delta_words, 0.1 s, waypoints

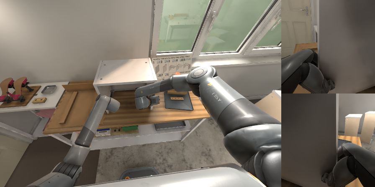R 95 631 502, -7 77 63, 99 -1 11, 12, tips 17 33 123, 25 61 125, 6 61 124, -14 61 121. L -286 629 466, -7 77 64, 100 0 10, 12, tips 16 -32 123, 25 -59 125, 6 -60 124, -14 -42 56. Base. Head -6 49. Camera 1526, 0 75 66, 100 0 0

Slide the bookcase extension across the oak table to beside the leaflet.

R left 4 away 16 tipaway 1 close 11t506533485i498480492m500491496r500494498 L right 2 away 15 tipaway 0 close 11t506466484i498521491m500516492r500501502 B500500499 E498500
